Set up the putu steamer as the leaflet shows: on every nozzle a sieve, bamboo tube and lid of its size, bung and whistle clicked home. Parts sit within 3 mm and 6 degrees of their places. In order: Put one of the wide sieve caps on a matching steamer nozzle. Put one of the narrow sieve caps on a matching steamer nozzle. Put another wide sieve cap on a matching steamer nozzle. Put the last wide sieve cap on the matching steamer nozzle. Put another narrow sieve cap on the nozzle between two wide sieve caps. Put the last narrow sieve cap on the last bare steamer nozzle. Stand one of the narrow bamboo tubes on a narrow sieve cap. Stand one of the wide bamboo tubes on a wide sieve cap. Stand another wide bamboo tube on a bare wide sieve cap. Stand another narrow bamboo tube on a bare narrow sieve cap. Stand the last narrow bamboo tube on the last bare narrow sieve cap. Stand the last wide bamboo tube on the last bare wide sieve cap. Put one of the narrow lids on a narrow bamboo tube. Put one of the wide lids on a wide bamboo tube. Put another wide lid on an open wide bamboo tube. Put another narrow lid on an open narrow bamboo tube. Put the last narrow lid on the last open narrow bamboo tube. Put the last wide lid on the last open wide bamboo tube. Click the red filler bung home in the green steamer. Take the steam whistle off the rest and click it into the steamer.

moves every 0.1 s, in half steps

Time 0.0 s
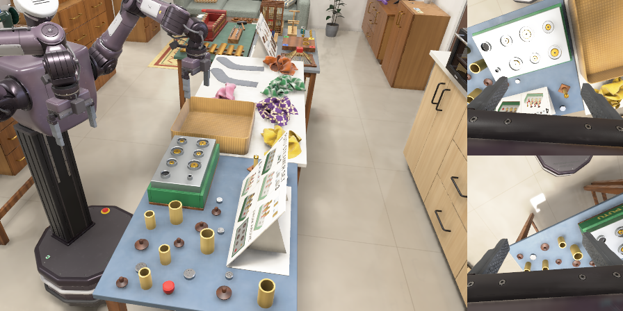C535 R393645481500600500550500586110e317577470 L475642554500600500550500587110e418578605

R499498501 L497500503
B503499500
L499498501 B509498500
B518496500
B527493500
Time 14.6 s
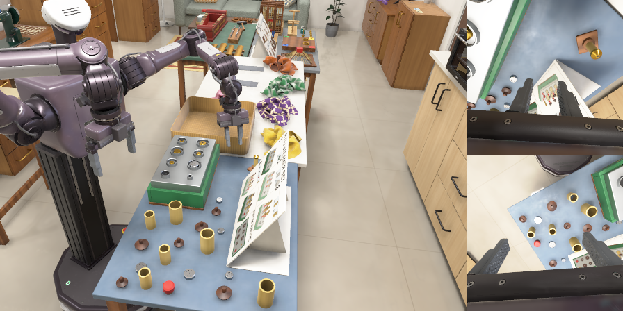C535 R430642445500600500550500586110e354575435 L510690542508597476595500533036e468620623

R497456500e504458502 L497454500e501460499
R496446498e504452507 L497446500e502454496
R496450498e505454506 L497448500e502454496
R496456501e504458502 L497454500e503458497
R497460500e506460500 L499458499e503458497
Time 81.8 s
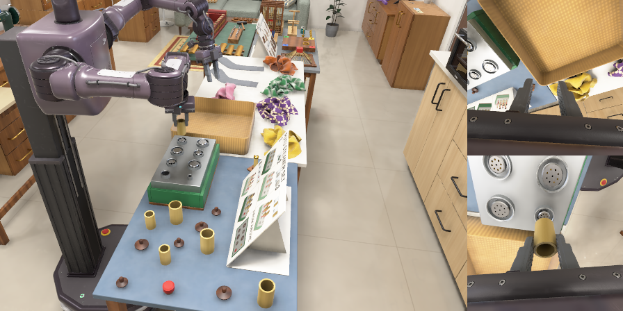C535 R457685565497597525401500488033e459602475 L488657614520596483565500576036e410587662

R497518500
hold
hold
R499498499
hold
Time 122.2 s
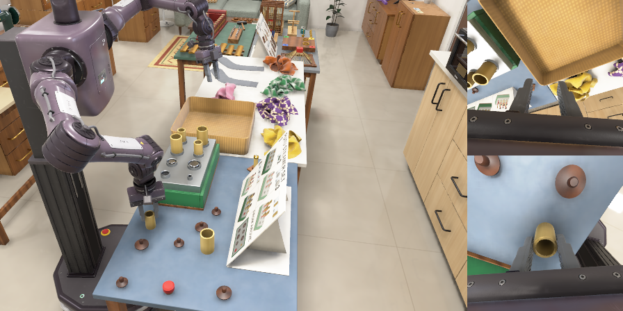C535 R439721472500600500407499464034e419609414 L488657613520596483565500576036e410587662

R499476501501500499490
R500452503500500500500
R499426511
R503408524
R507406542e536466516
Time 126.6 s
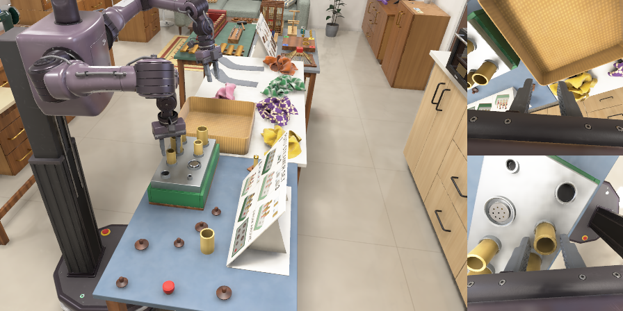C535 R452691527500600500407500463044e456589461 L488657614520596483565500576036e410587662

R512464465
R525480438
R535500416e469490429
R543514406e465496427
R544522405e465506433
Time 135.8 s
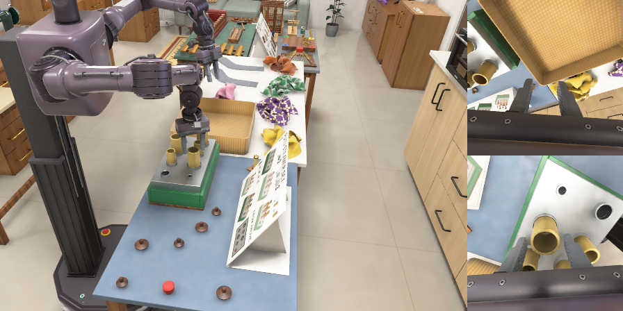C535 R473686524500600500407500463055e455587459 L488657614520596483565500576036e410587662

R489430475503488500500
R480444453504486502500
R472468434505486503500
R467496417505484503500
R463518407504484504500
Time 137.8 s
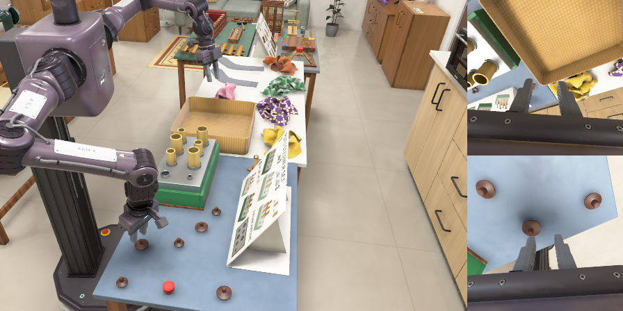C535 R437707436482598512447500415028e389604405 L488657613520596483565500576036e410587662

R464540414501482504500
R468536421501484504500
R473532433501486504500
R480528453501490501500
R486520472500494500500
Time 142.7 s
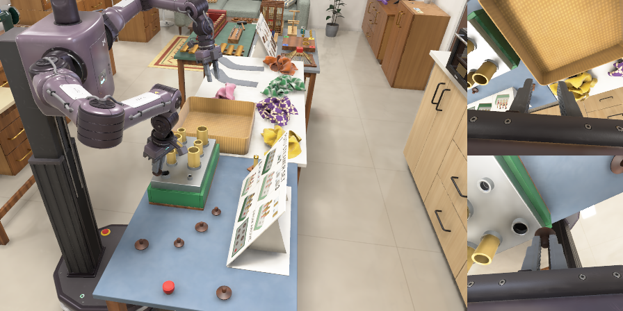C535 R445687500478597513448500415013e433600423 L488657613520596483565500576036e410587662

R518460599501506501500e572464575
R518460599501504501500e564462579
R518458599501504499500e556470581
R515460599501506499500e547480584
R515460599
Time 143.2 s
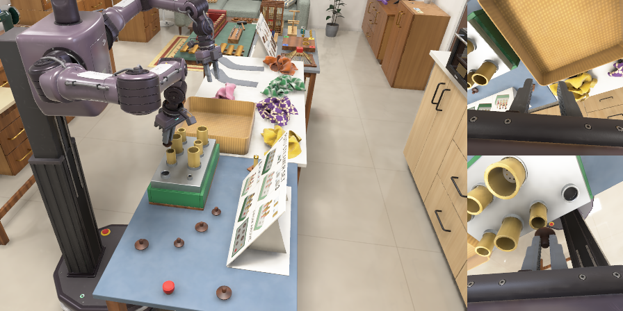C535 R450677528479597514443500418013e450591445 L488657614520596483565500576036e410588662

R517460597500504500500
R517462597500506500500
R517468597501506499500e518466593
R517482597501504499500e512468596
R516500590501504499500e510494593
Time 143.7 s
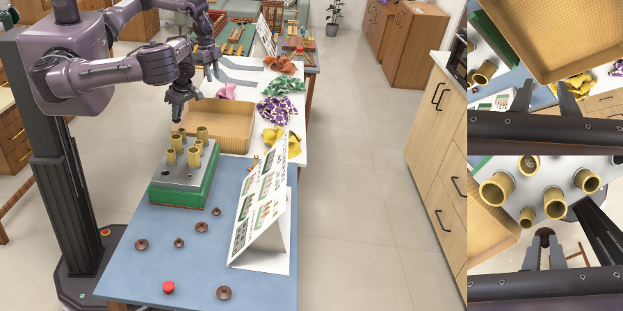C535 R455669556479597515440499420013e457584471 L488657614520596483565500576036e410587662

R511528570501504499500e508516573
R508548546501504499500
R504548520
R500538506501502499500
R499520499
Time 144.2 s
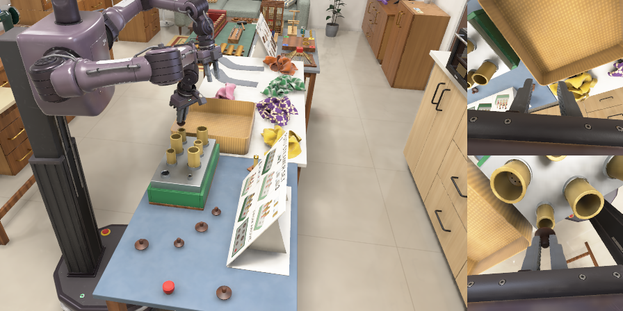C535 R457680565480597516438500422013e459590483 L488657613520596483565500576036e410587662

hold
hold
hold
hold
hold
R496498496
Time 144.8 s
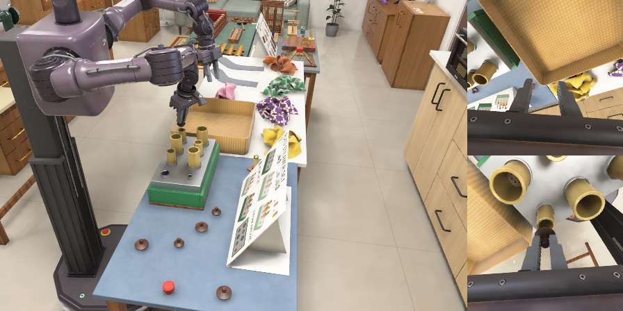C535 R457680565480597516438500422013e459591483 L488657614520596483565500576036e410587662

R498498494
hold
R497500497
hold
hold
R497510497
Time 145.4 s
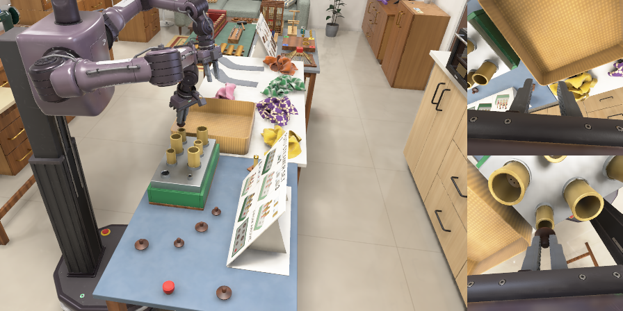C535 R457680565480597516438500422013e459591483 L488657614520596483565500576036e410587662

R496522496
R497522497
R499516499
R497512497
R497510497
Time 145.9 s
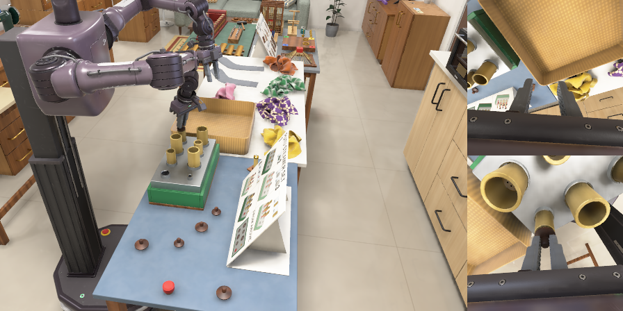C535 R457686565480597516438500422013e459594484 L488657614520596483565500576036e410587662

R497506497
R499502499
R499500499
hold
hold
R497500497500500500512
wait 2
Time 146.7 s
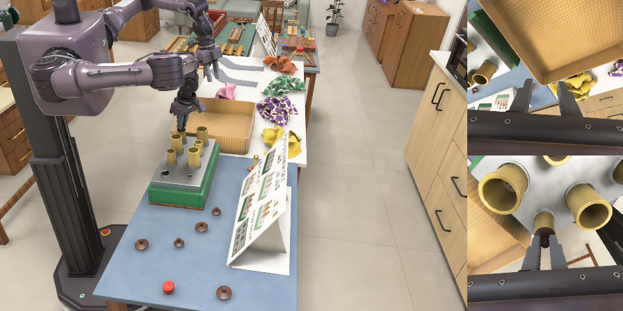C535 R457687565480597516438500422013e459594484 L488657614520596483565500576036e410587662

hold
hold
hold
R497494497
R499478496
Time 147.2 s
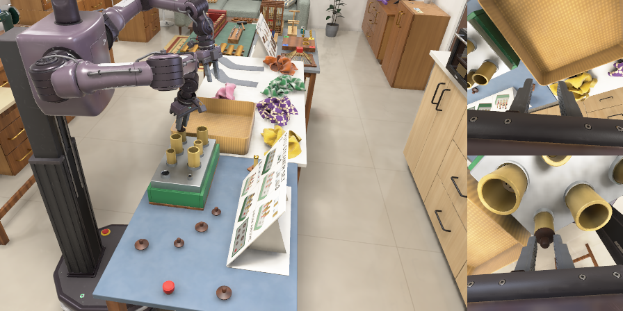C535 R457687565480597516438500422025e459594484 L488657614520596483565500576036e410587662

R501462486500500500504
R510460457499500499500
R517468426497500497500
R523484402496500496500e490474429
R525496392495500494500e486480424
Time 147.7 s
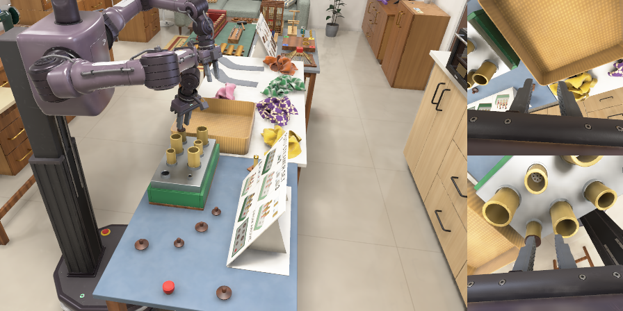C535 R461679550482597514438500422029e458588471 L488657614520596483565500576036e410587662

R527502391496500496500e482488422
R525508392496500496500e478490426
R525510392495500494500
R527508391495500494500
R527508391496500496500
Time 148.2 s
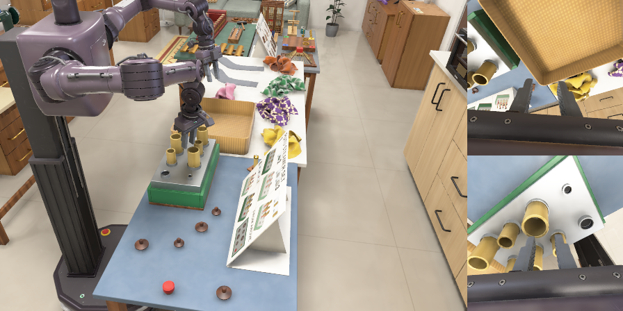C535 R469681521488599510438500422029e451585449 L488657614520596483565500576036e410588662

R527510391496500496500
R527510391495500494500e464494444
R528510393495500494500
R526518394495500494500
R525530398495500494500
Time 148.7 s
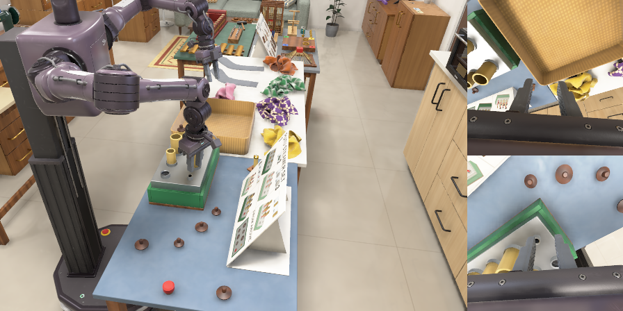C535 R477684491492600506438500422029e440586432 L488657614520596483565500576036e410588662

R523548408495500494500
R521566421495500494500
R514584440495500494500
R510596460495500494500e510552502
R506594479498500494500
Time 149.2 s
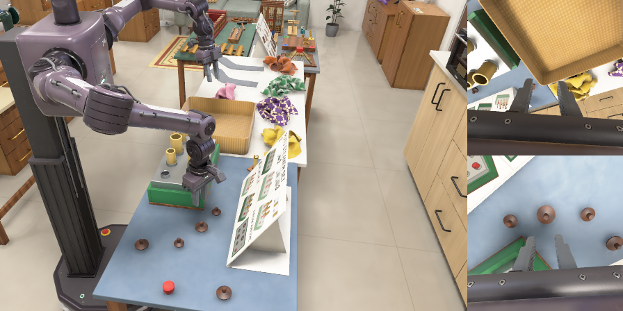C535 R482704472497600502438499422029e437595427 L488657613520596483565500576036e410588662

R502584490498500494500
R500562497e511546509 Le507498499
R497542500497500497500e507538507
R497520500 Le503490497
hold
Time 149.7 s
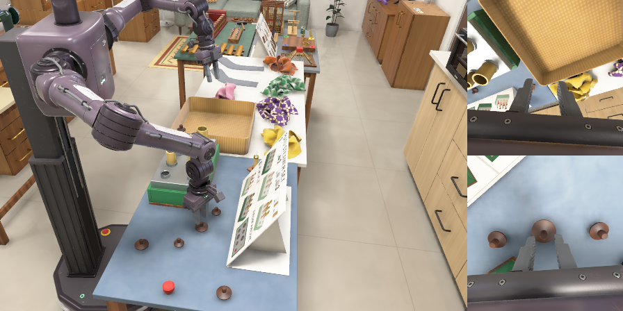C535 R482720470499600499438499422029e440605429 L488657613520596483565500576036e409588662

hold
hold
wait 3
R499498501
hold
hold
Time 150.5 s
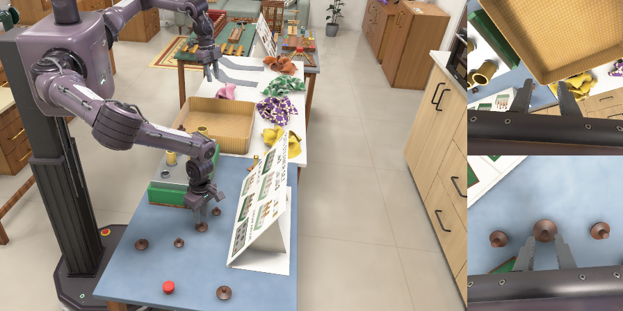C535 R482720471500600500438500422029e440605429 L488657613520596483565500576036e409587662

hold
R499514499
R499526499
R497526497
R499520499
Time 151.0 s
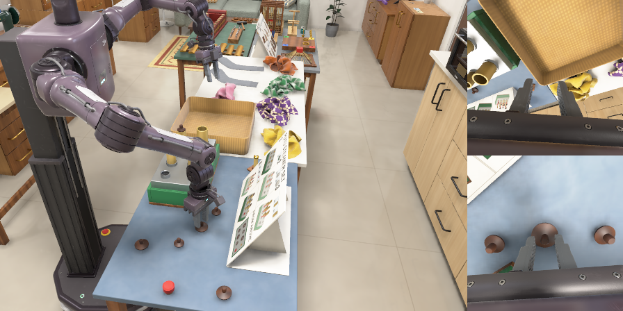C535 R483724470500600500438500422029e440607431 L488657613520596483565500576036e409587662

R499514499
R497508500
hold
hold
R499498499501502499482
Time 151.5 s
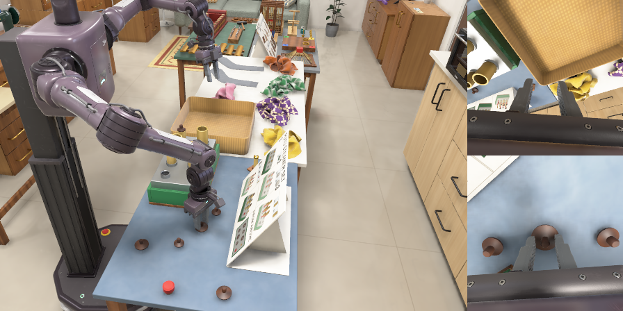C535 R483726471500600500438500422029e441608431 L488657613520596483565500576036e409587662

hold
R497498500500500500500
hold
hold
hold
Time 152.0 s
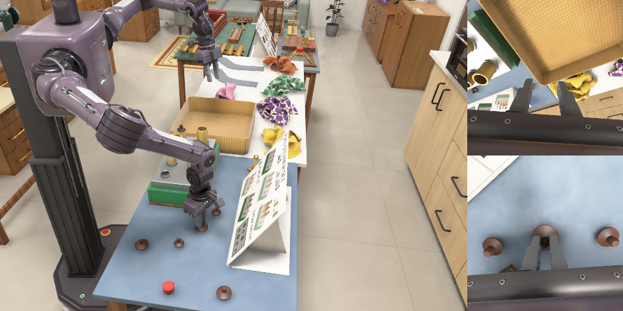C535 R483726471500600500438500422013e441608431 L488657613520596483565500576036e409587662

R499496499500500500495
R499480499500500500495
R499458501
R499430508500500500504
R500412516
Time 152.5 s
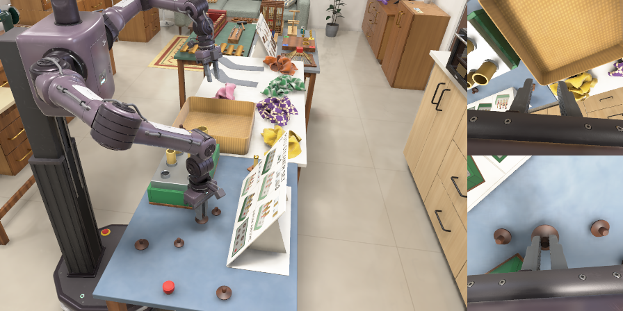C535 R483715472500600500438500422012e439604429 L488657613520596483565500576036e409587662

R504408531
R508412546e515462516
R512424562e529464536
R514438576
R517452586
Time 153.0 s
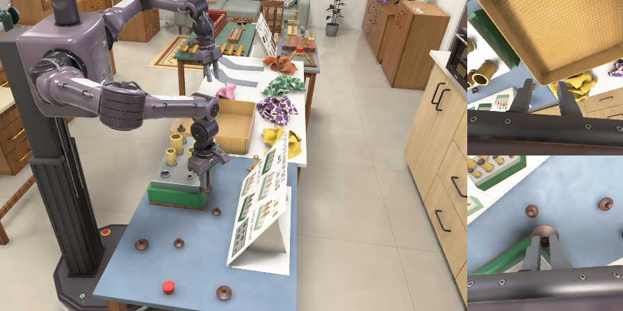C535 R486694488500600500438500422013e443595434 L488657614520596483565500576036e410588662

R517462592
R514470594
R510472596e539488575
R502472597e534470584
R498472598e527470582
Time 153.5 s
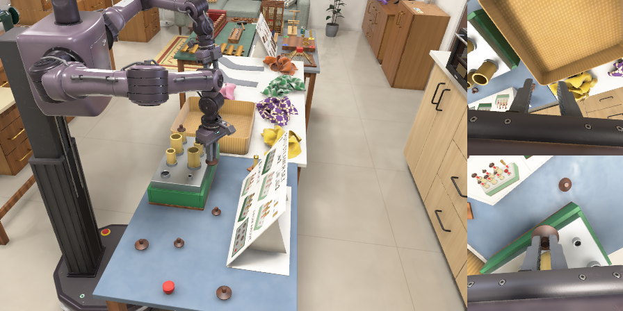C535 R490686515500600500437500422013e454590453 L488657614520596483565500576036e409587662

R491472596
R486472595e516484579
R479472594e510476584
R473472590e505480578
R469472592e502488578
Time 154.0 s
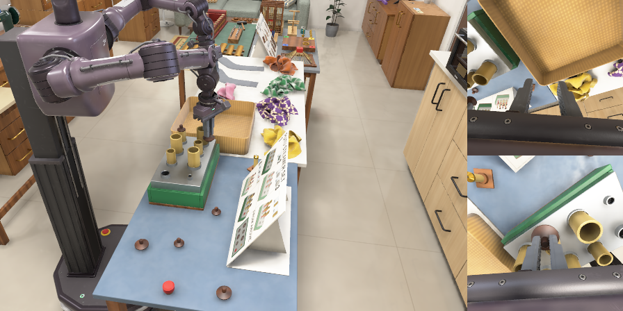C535 R485679542500600500437500422013e457584475 L488657614520596483565500576036e409587662

R467476590e495480582
R469480580e491480577
R475484568
R481490548
R487498530
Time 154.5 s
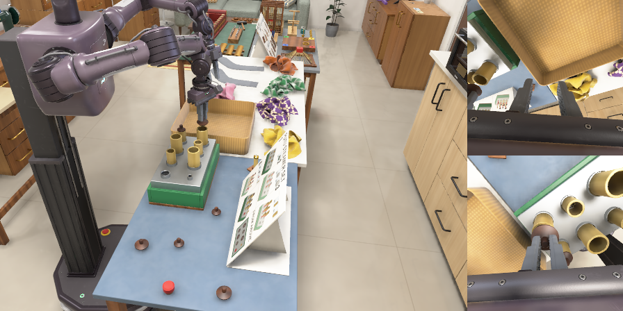C535 R479675561500600500437500422013e456581493 L488657614520596483565500576036e410587662

R493500514
hold
hold
R497500497
hold
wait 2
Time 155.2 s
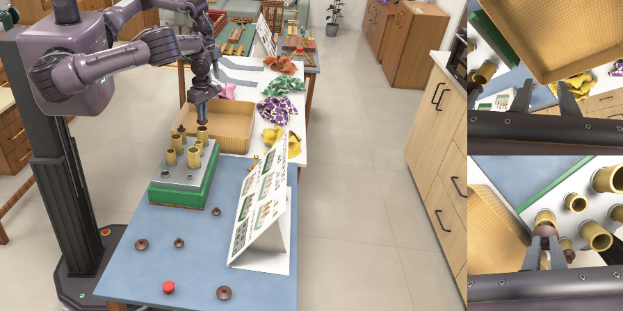C535 R478675562500600500437500422013e456581495 L488657614520596483565500576036e410587662

R496498496
hold
hold
hold
R497514497
